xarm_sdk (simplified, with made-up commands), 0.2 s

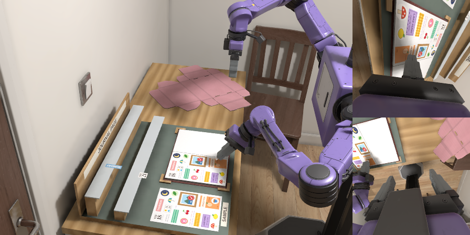R 459 -80 285, 0 0 -100, 0 -100 0, 94. L 468 189 70, 59 1 -81, 81 0 59, 0. Base. Camera 455 1256 919, 14 -82 -55, -98 -18 2
right.set_servo_cartesian([458.8, -80.4, 284.9, -180.0, 0.0, -0.1])
right.set_gripper_position(850)
left.set_servo_cartesian([467.8, 189.2, 69.6, 143.7, -0.2, 90.3])
left.set_gripper_position(0)
base.move(0.0, 0.0, 0.0)

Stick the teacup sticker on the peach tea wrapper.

right.set_servo_cartesian([458.8, -79.9, 285.0, -180.0, 0.0, -0.1])
left.set_servo_cartesian([458.0, 180.6, 61.6, 145.2, -0.1, 90.3])
left.set_gripper_position(1)
